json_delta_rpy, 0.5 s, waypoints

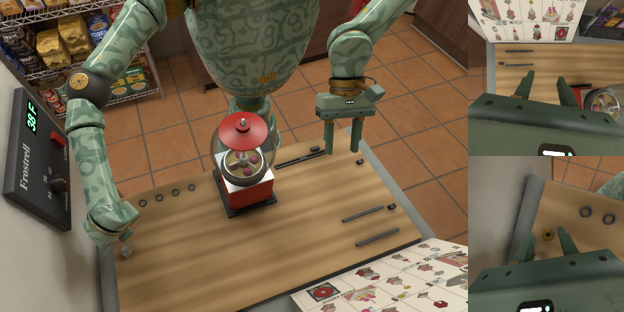R 426 -548 49, -32 -18 -93, -49 87 0, 46. L 519 10 260, 55 -16 -82, -27 -96 0, 46. Base. Camera 787 -321 792, -53 16 -84, 34 94 -4

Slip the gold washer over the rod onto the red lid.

{"right": {"position": {"x": -3.4, "y": -0.4, "z": -15.5}, "rotation": {"roll": 0.0, "pitch": 0.0, "yaw": 0.5}}, "left": {"position": {"x": 0.3, "y": -0.1, "z": -0.3}}}
